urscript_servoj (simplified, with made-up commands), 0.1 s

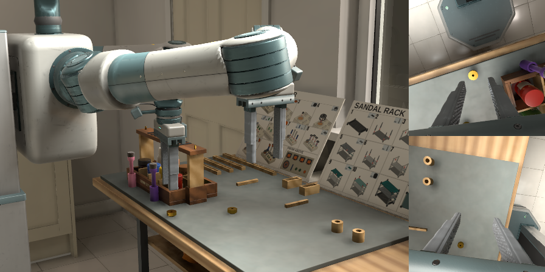R joints 117 74 -107 131 -78 92 -34, 424 -387 223, 0 0 -100, -100 0 0, 65. L joints 91 -4 -98 123 -93 83 118, 319 -110 104, 0 1 -100, 17 98 1, 46. Torso joints 680. Base. Camera -323 -1366 541, 50 84 -22, 86 -52 -1
right: servoj([2.0487, 1.2938, -1.8704, 2.2809, -1.3686, 1.6102, -0.5990])
right: rq_move(125)
left: servoj([1.5932, -0.0760, -1.7135, 2.1527, -1.6299, 1.4425, 2.0560])
left: rq_move(164)
set_torso([0.680])
set_base([0.000, 0.000, 0.0000])

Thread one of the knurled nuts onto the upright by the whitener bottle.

right: servoj([2.0487, 1.2905, -1.8714, 2.2818, -1.3735, 1.6130, -0.5948])
left: servoj([1.5390, -0.1038, -1.7706, 2.1226, -1.7074, 1.4206, 2.0649])
